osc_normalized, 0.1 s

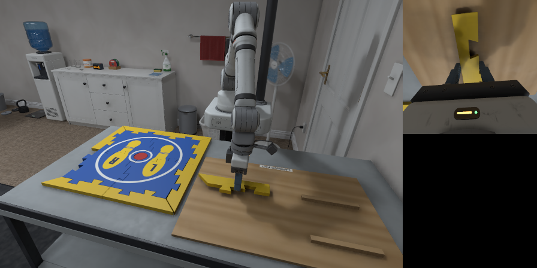R 613 115 38, 0 0 -100, 100 2 0, 43. Base. Camera 1198 147 502, -86 -24 -45, -27 96 0

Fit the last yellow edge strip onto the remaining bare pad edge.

[-0.003, -0.068, 0.045, 0.000, 0.000, 0.042, 0.39, 0.000, 0.000, 0.000]
